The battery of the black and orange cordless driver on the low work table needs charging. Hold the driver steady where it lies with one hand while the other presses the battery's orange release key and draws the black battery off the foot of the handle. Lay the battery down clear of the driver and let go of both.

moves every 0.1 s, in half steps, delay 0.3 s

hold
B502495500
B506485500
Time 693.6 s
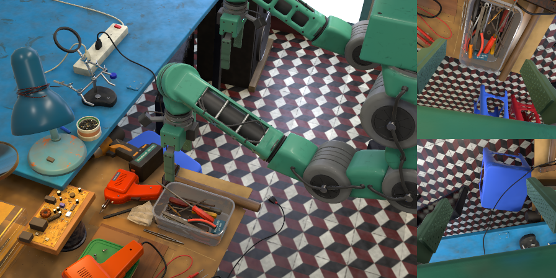C543 R528723573500600500467500406104e613696551 L494746488500600500533500594104e576704444

B509476500
B509475500
B506485500
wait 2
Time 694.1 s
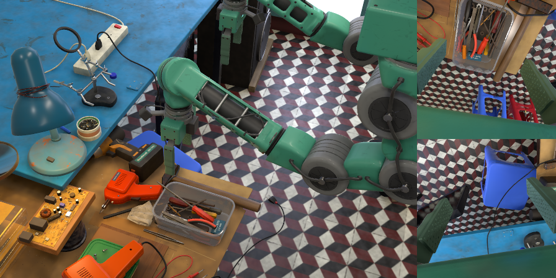C543 R528723581500600500467500406104e612696557 L494746495500600500533500594104e576704450

hold
hold
hold
hold
hold
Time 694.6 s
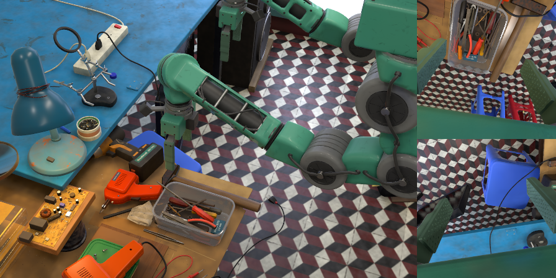C543 R527723583500600500467500406104e612696561 L494746497500600500533500594104e575704454

hold
hold
hold
R490502494500486500500 L496494499500510500460
R481504488500470502500 L491490498500522502460
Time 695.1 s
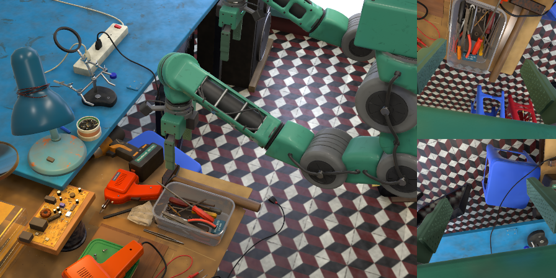C543 R527723583500600500467500406104e612696561 L494746498500600500533500594104e575704454

R469506481503458503500 L484488500501530504460
R464508478503454503500 L478490503500532502500
R457510474502448501500 L473490507499536502500
R449512469501444504500 L465490508499540504460
R442512465501440504500 L461492509501544504460
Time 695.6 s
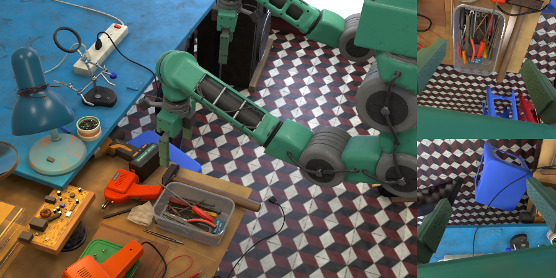C543 R523724580499600501489501401104e610696561 L492744498499600500548500588103e575703454

R439514461503436503500 L459494510501546504460
R434514458503432503500 L456494513501548504460
R432516457501432506500e457490492 L454494515501550506460
R432516457501430506500e457488492 L454496515501550506460
R434516456503428505500e454486490 L456498515501550504460
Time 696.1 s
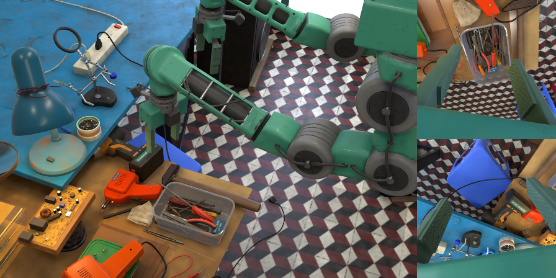C543 R509727571496600501541503409104e601696560 L483742500496600501577502564061e568700457

R432516457503426505500e452486489 L456496515499552504461
R430514457501426506500e452482489 L454496515501552506500
R432514459501430506500e452480489 L456498515501552506500
R436516456501430506500e452478489 L459500516501550504500
R438514457501432506500e452476489 L459496516501548504500
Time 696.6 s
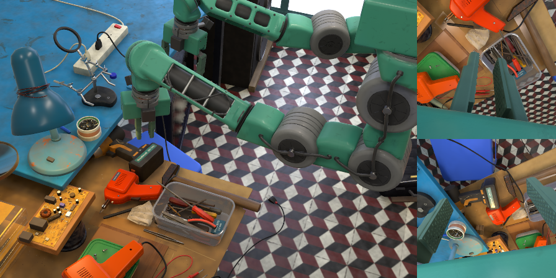C543 R491732560492600500588507452104e589693558 L471741504494600504597505523016e560696461

R439514461503434505500e452472489 L460498514501546504500
R444512464503436505500e456472488 L464498513501544506500
R453512468501440504500e459472491 L470500511501542504500
R460510473501446504500e465474492 L476500510501540504500
R464508478501452504500e471478493 L476500510501536504500
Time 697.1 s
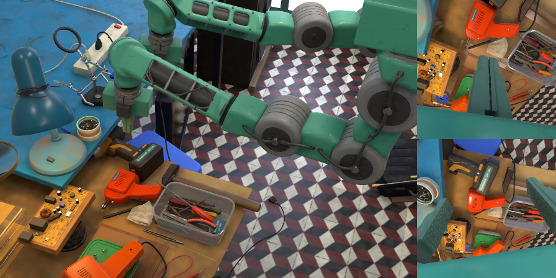C543 R473736548490599496598510517104e574684554 L459741508493599508596509475000e549690464

R471508480501456504500 L481500507501530504500
R478506485500464502500 L485500506500526502500
R487502491500480502500 L493498504500516502500
hold
R500500500
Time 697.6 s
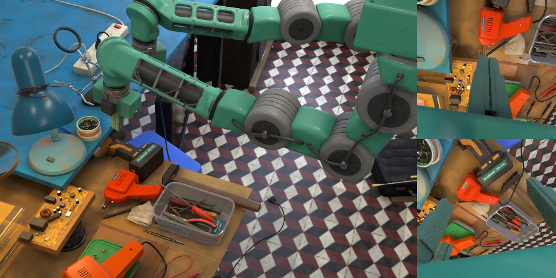C543 R465738543490599493583512554104e567679553 L454741510493599511585512449000e545688466

R500500500500500500500
Re502510501 L498500500
L498500500
R502502501
hold
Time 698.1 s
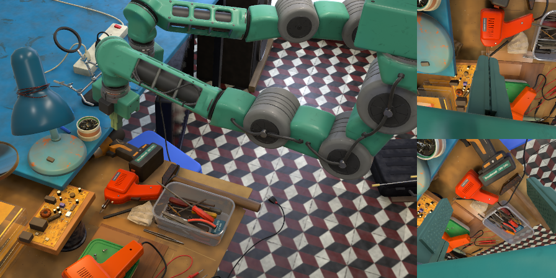C543 R464738542490599493580512559104e565677552 L454741511493599511583512445000e544687466

hold
R498502500 L500502500
R498510500e500516500 L500510500e500502500
R500522500e500530500 L500524500e500516500
R502536500e502540500 L500536500e500534500
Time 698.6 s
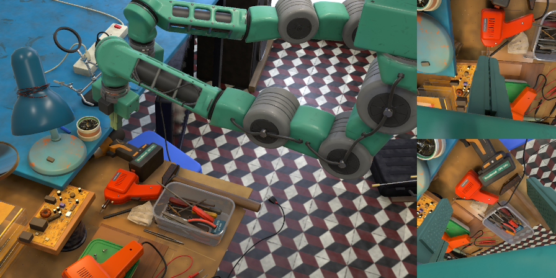C543 R464738542490599493580512559104e565678552 L453741511493599511583512445000e544687466

R502548500e502546500 L500548500e500546500
R500556500e502550500 L500554500e500550500
R500560500e500554500 L500560500e500554500
R500552500e500550500 L502554500e500550500
R500546500e500546500 L500546500e500546500
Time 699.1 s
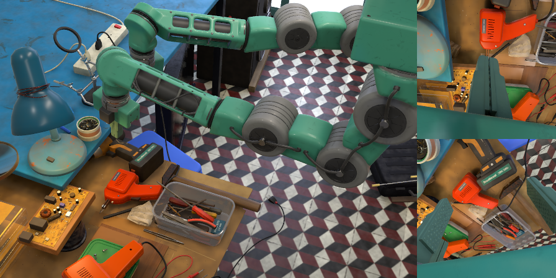C543 R464747542490599493580512559104e565686552 L453749511493599511583512445000e544693466

R498542500e500542500 L500542500e500544500
R498542500e500544500 L500544500e500544500
R500542500e502544500 L500544500e500544500
R502542500e502544500 L500542500e500542500
R500540500e502542500 L500538500e500540500
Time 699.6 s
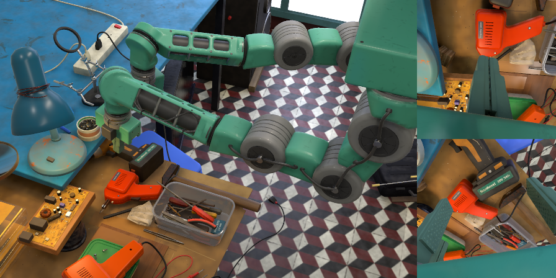C543 R464760542490599493580512559104e565698552 L453763511493599511583512445000e544706466

R500538498e500540500 L500538500e500540500
R498542500e500540500 L498542500e500542500
R500542500e500542500 L500542500e500542500
R500542500e500542500 L500540500e500542500
R500540500e502542500 L500540500e500542500
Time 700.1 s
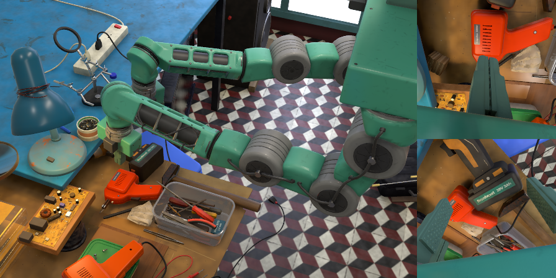C543 R464770542490599493580512559104e565709552 L453773511493599511583512445000e544717466

R500536500e502540500 L500538500e500540500
R500526500e500534500 L500526500e500534500
Re500520500 L500512500e500520500
hold
hold
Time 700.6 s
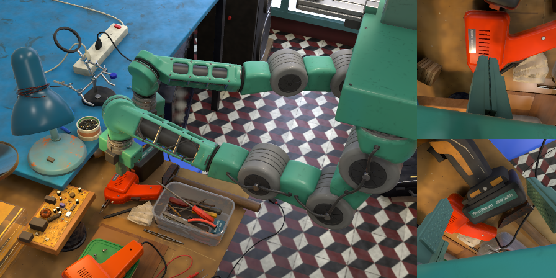C543 R464780542490599493580512559104e565720552 L453784511493599511583512445000e544727466

R500504500
hold
hold
R502506501 L501508506
R505512503 L500516510
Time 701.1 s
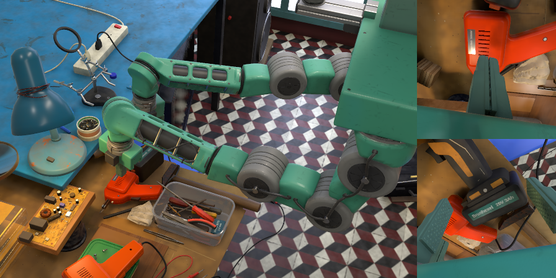C543 R464781542490599493580512559104e565723552 L453784511493599511583512445000e544730466

R505520505 L503522512
R505522503 L502524510
R502526501 L502528508
R500524500 L501528504498500500500
R500524498 L500528502
